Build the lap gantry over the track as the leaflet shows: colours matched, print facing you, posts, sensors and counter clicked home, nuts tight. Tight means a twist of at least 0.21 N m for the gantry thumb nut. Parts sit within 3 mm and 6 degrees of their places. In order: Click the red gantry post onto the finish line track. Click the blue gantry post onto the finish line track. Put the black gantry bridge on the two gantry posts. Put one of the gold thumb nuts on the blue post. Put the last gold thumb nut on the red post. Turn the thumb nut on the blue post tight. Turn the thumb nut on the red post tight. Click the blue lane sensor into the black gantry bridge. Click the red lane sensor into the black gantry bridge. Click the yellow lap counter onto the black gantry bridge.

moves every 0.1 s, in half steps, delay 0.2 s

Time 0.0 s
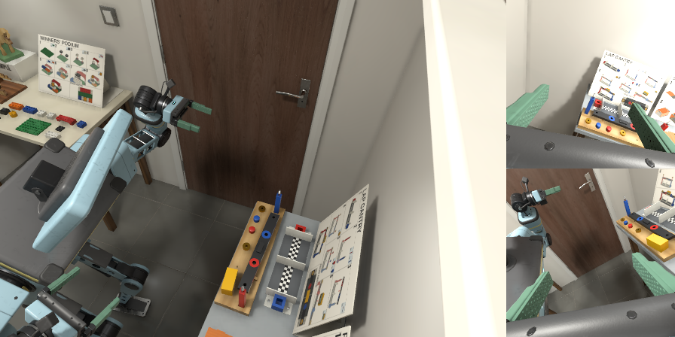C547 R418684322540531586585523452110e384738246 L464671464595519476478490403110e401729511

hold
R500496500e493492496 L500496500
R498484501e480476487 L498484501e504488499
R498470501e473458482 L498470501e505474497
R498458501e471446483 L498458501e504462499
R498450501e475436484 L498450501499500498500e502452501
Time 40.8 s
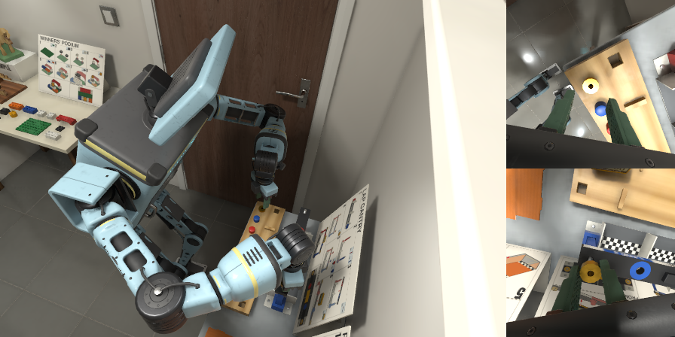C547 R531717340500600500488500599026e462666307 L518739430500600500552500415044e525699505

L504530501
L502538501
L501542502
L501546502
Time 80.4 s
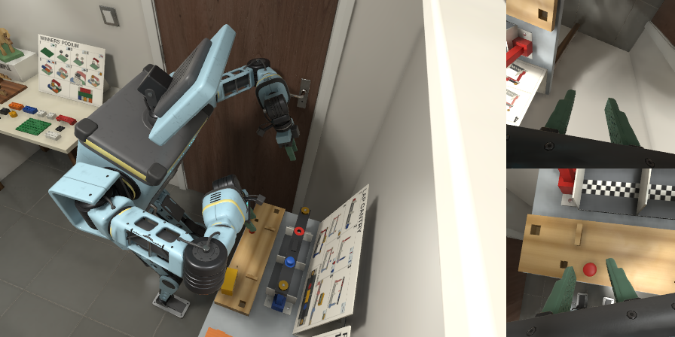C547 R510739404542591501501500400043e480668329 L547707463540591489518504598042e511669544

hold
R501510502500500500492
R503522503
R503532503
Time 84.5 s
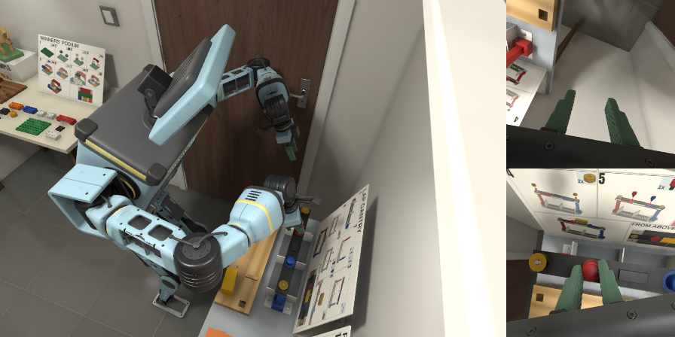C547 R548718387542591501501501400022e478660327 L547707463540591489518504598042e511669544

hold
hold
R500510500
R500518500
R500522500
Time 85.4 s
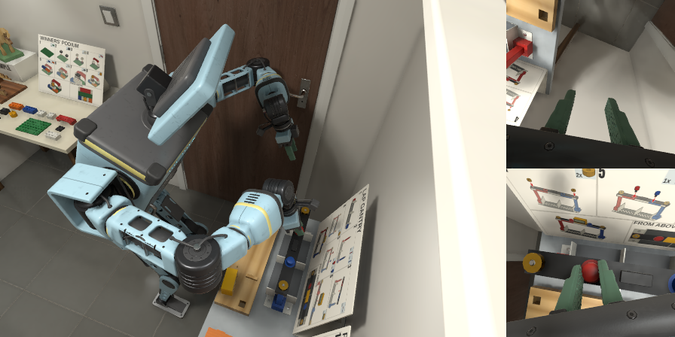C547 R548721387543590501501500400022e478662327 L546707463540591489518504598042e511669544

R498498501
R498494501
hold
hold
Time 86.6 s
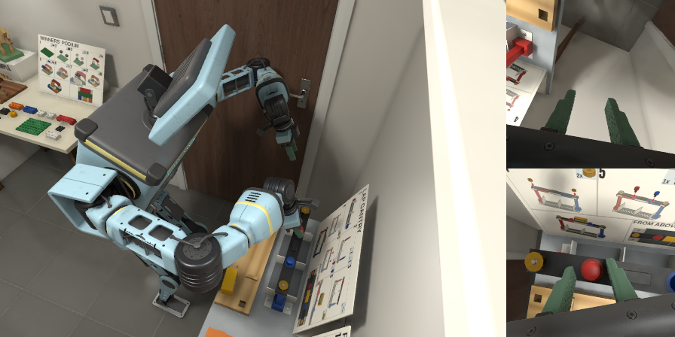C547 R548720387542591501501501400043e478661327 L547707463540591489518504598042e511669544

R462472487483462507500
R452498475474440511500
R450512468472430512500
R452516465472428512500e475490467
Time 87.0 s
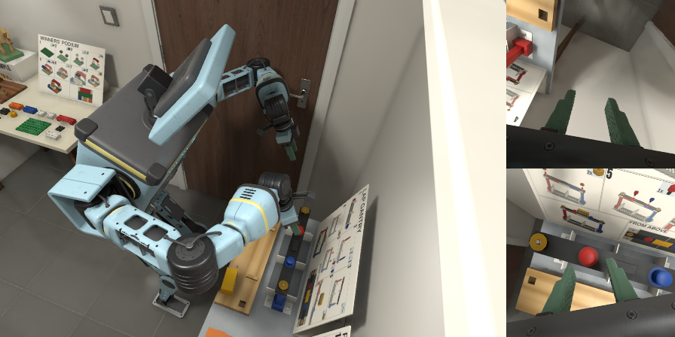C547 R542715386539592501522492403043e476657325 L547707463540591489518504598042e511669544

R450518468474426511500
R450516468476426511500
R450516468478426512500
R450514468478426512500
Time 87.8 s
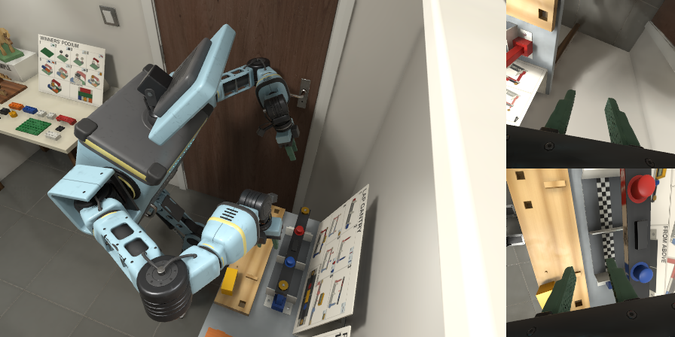C547 R520721371523597501596478484043e464656311 L547707463540591489518504598042e511669544

R450514468487424512500e470506473
R450516468489422511500e468506473
R452516467490422511500e469508475
R450514468493422512500e467506476
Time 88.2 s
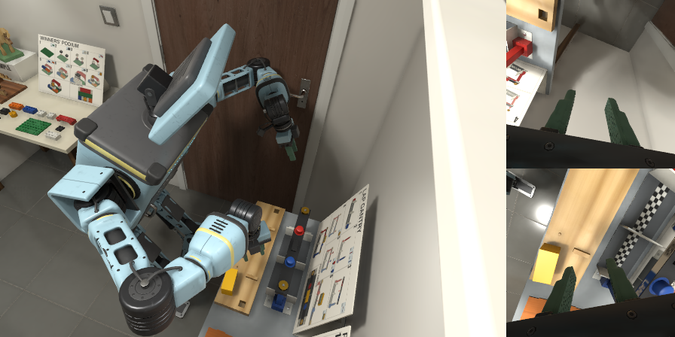C547 R509725364514599500590487542043e457657305 L547708463539591489518504598042e511669544

R450514468493422512500e465508476
R453514469495424512500e465508476
R458514474497434511500e470508481
R465510478498448509500e476506486
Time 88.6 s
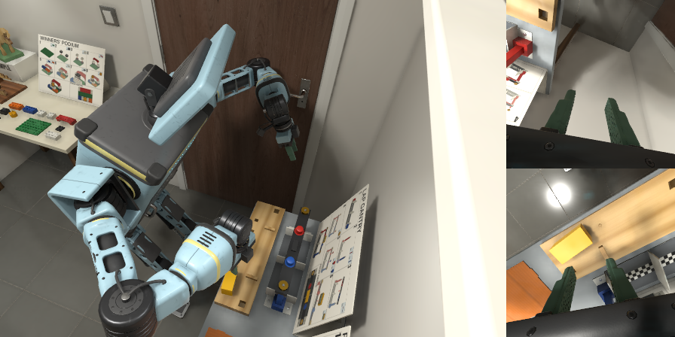C547 R498728357506600500552497585043e449658299 L547707463540591489518504598042e511669544

R480506487499470504500
hold
hold
hold
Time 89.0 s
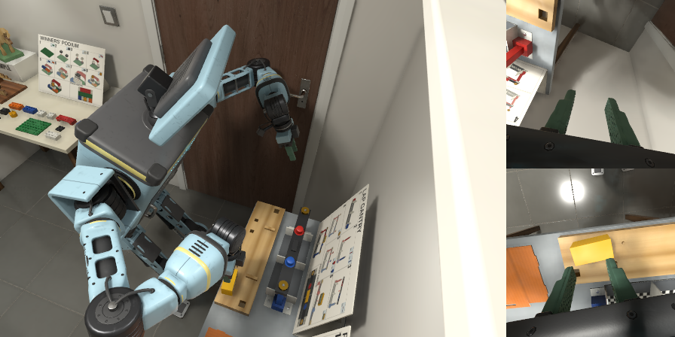C547 R492730353501600500522500597043e443660296 L547707463540591489518504598042e511669544

hold
R499512502501500502540
R497522505501498502540
R499526504502498499535
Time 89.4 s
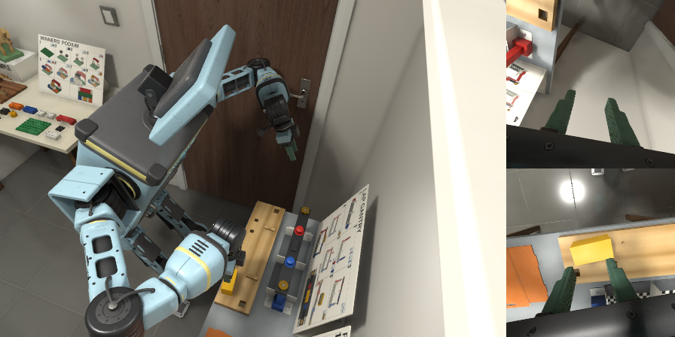C547 R492730353501600500523500597044e444660296 L547707463540591489518504598042e511669544

R499526502
R498528501
R500528500
R500528500
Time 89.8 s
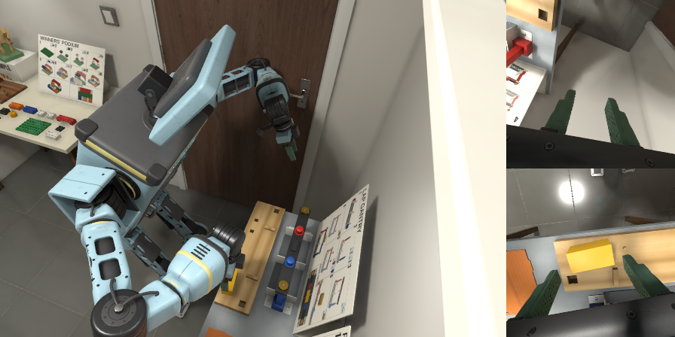C547 R492736354501600501522499598086e444663296 L547707463540591489518504598042e511669544

R500526500
R501526502
R501528502
R500528500e507506504
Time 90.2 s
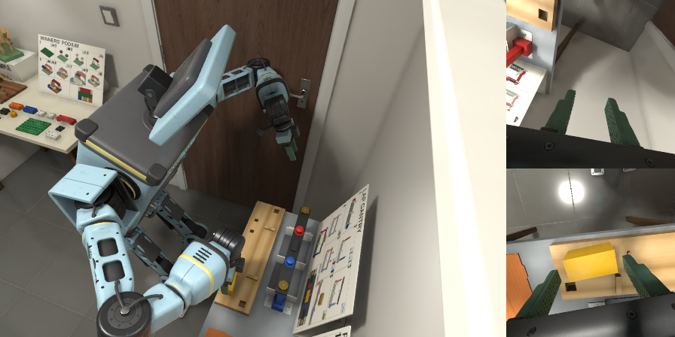C547 R492742354501600501522499598086e445666296 L547707463540591489518504598042e511669544

R499524498
R500514500
hold
hold
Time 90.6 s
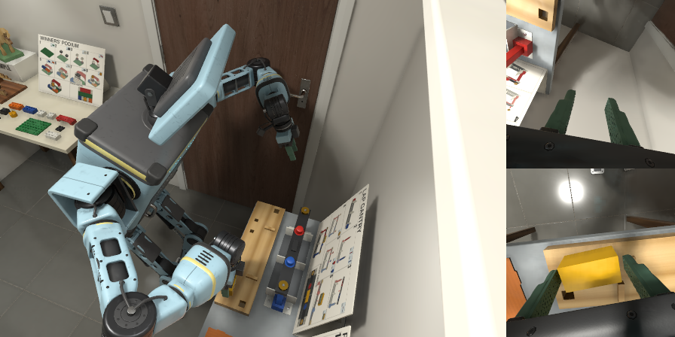C547 R492748354501600500522499598086e447668297 L547707463540591489518504598042e511669544

hold
R500500500500500500460
R500500500500500500460
R500500500500500500460
R500500500500500500490
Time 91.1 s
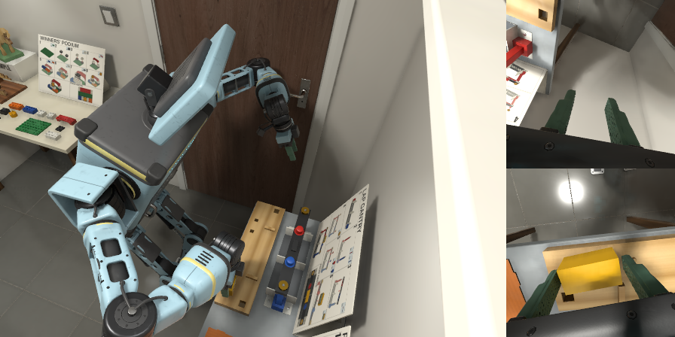C547 R492748354501600501522499598076e447668297 L547707463540591489518504598042e511669544

R502484499500502500490
R502458499500504500490
R507440504500518500500
R520438513500542500500
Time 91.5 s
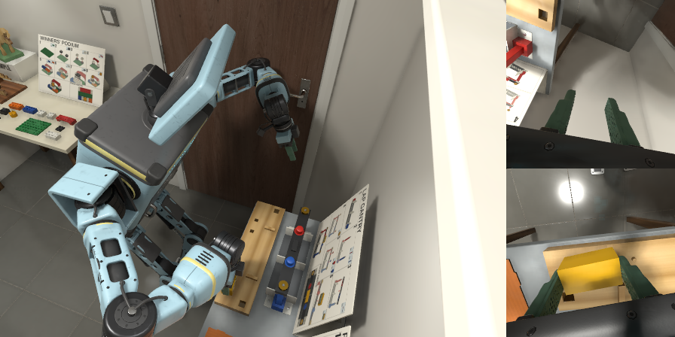C547 R492747354501600500522499598071e447668297 L547707463540591489518504598042e511669544

R531448517501560502500
R534462518501568502500e528474520
R534470518500568500500
R532472518500568500500
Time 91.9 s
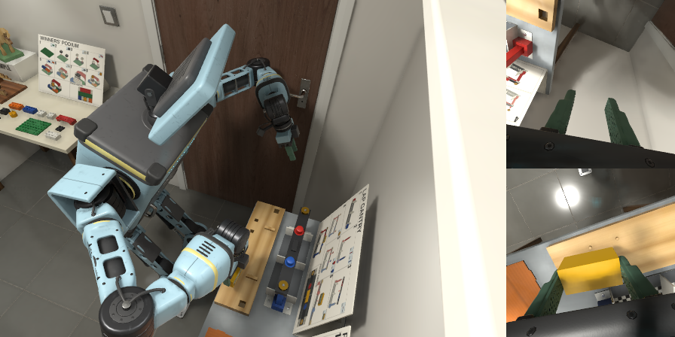C547 R496734356501600501548499587071e448663298 L547707463540591489518504598042e511669544

R531472517500568500500
R534470518500568500500
R534470518500568500500e525478524 Le500500500
R534470518498568499500e525476524
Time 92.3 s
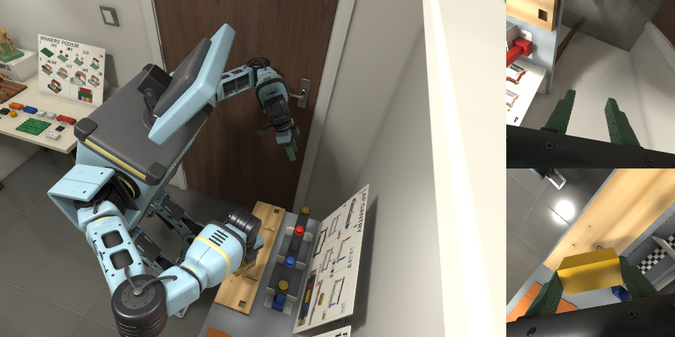C547 R503728360500600501586499552071e454659302 L547707463540591489518504598042e511669544

R533472516499568498500e523478525
R533472516500568500500
R533474516500568500500
R534474518500568500500
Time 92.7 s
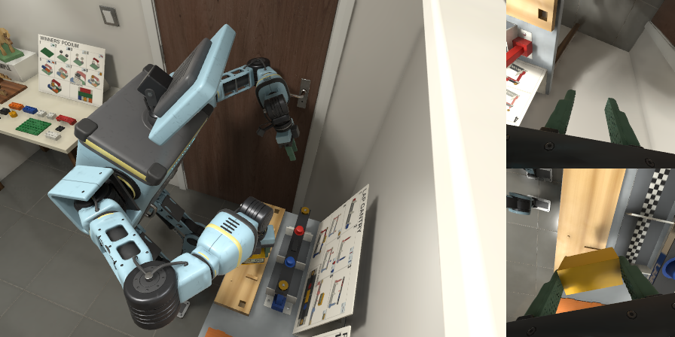C547 R510721364501600500600499502071e459654307 L547707463540591489518504598042e511669544

R536476517499568498500
R535476516499566498500
R537478513500568500500e520482528
R538480513500568500500e521480532
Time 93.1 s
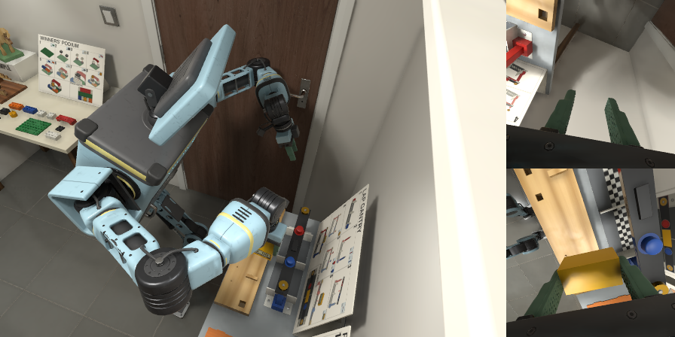C547 R518716368501600500588499452071e464651313 L547707463540591489518504598042e511669544

R538482513500568500500e521480534
R538484513500568500500
R542488510499568498500
R544494509499568498500
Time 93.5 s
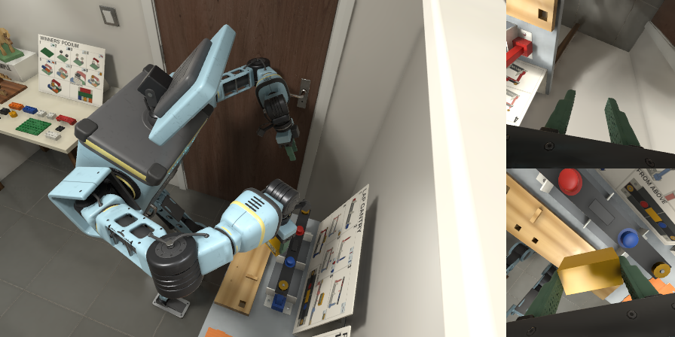C547 R526711371501600501553500415071e469647320 L547707463540591489518504598042e511669544

R545496507499568498500
R547498506500568500500
R543506505500560500500
R532520504499546498500
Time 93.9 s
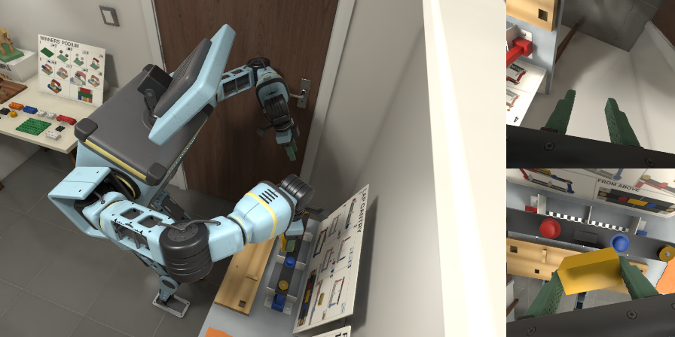C547 R535709373501600500503500400071e474646327 L547707463540591489518504598042e511669544

R519522503499528498500
R508512500500512500500
R502502499
hold
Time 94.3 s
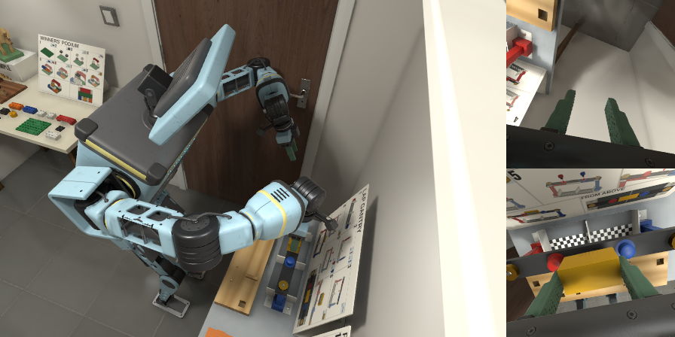C547 R542712374501600500468500405071e478648333 L547707463540591489518504598042e511669544

hold
R499502498501500502500
R499506498
R498512501501500502500
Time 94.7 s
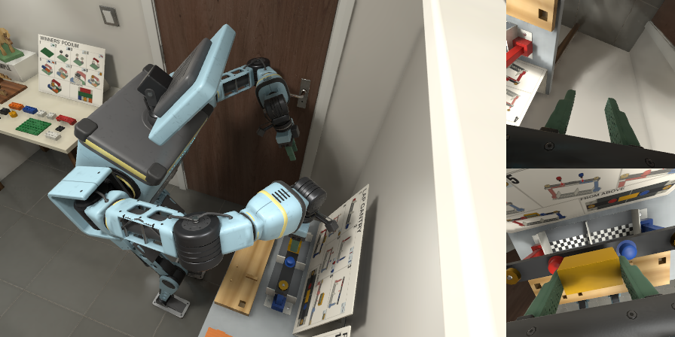C547 R543713374501600500467500406071e478648333 L547707463540591489518504598042e511669544

R498518501
R500526500
R500530500
R498530501
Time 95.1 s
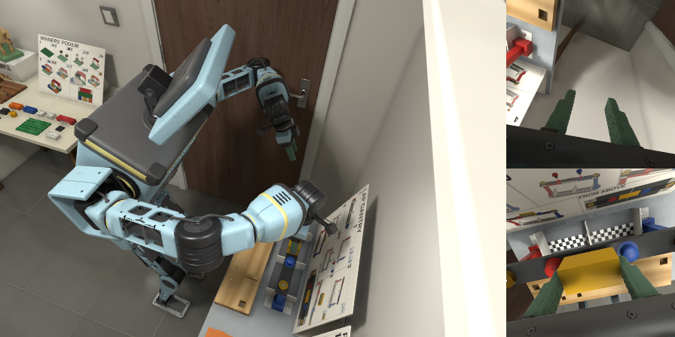C547 R542716374500600500467500406071e479649333 L547707463540591489518504598042e511669544

R498530501
R498532501
R498530501
R498512501e501498502
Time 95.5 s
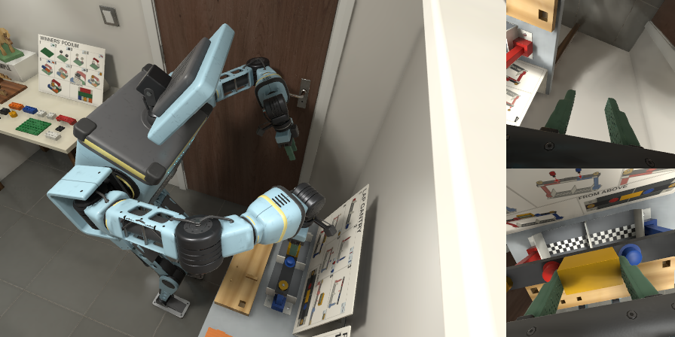C547 R543718373501600500467500406071e479651333 L546707463540591489518504598042e511669544

R498496501
R498492501
R498490501
hold
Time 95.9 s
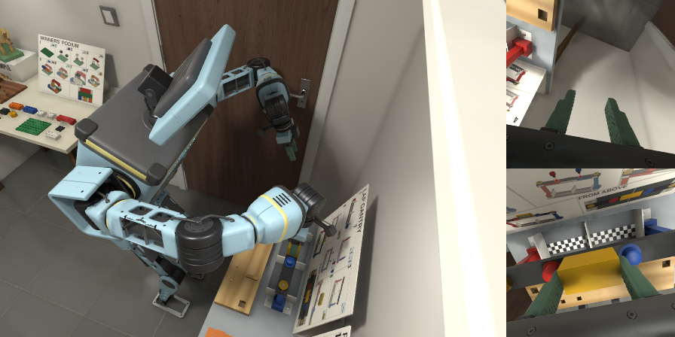C547 R543718373501600500467500406071e479650333 L547708463539591489518504598042e511669544

hold
R498492501501500502517
hold
R498496501
hold
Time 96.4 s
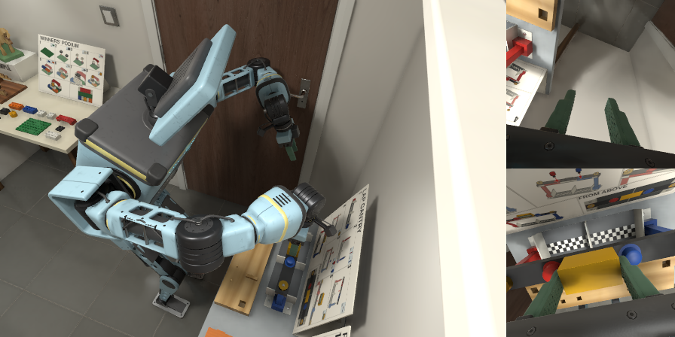C547 R543717374501600500467501406079e479650333 L547707463540591489518504598042e511669544

R498498501
R490476503
R480454503499500496500
R461456500493500483500
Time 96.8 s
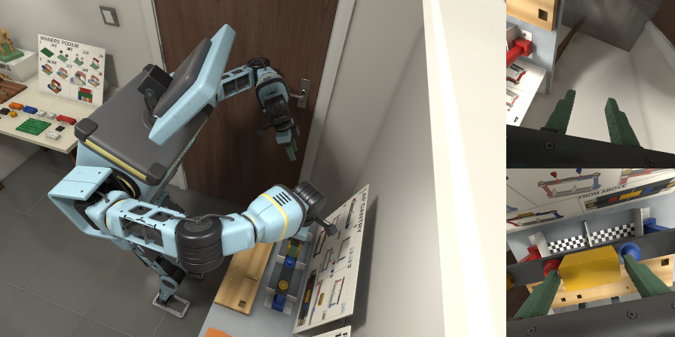C547 R542716374500600500467500406088e479649333 L547707463540591489518504598042e511669544

R443468496490500472500
R432476493488500464500
R428478492487500460500
R426480493487500460500
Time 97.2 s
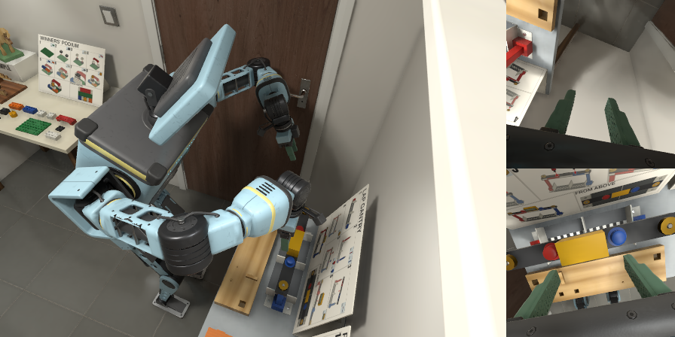C547 R534708374512599496467500406088e471640326 L547707463540591489518504598042e511669544

R431482496488498464500
R448486497490498472500e466492474
R473492499496500485500e487508483
hold
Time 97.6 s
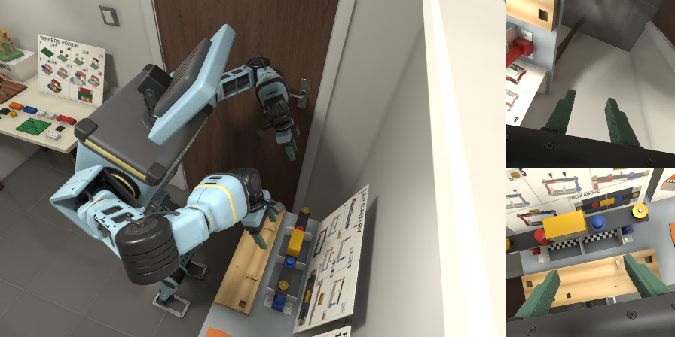C547 R519703372541590487467501405088e458630318 L547707463540591489518504598042e511669544

hold
hold
hold
hold
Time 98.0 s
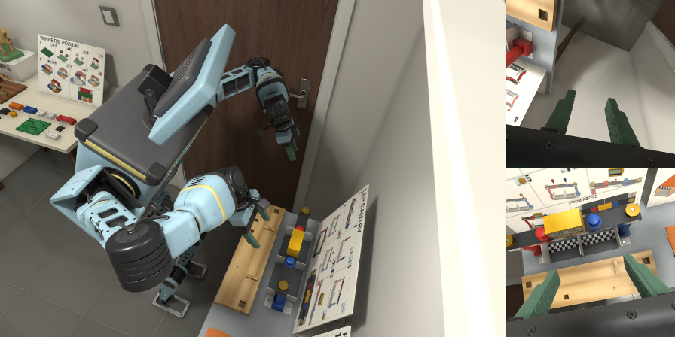C547 R516702372547587486467502406088e456631315 L547707463540591489518504598042e511669544

hold
hold
hold
hold
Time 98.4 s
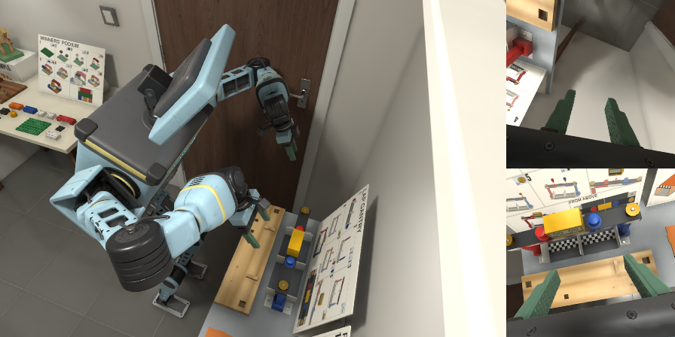C547 R515702372547587486467502406088e456631315 L547707463540591489518504598042e511669544

hold
hold
hold
hold
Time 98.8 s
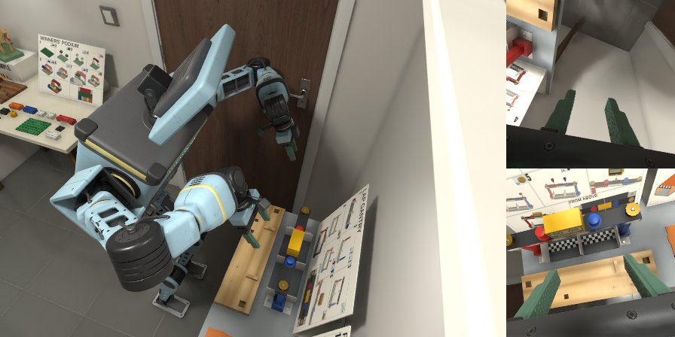C547 R515702372547587486467502406088e456631315 L547707463540591489518504598042e511669544

done
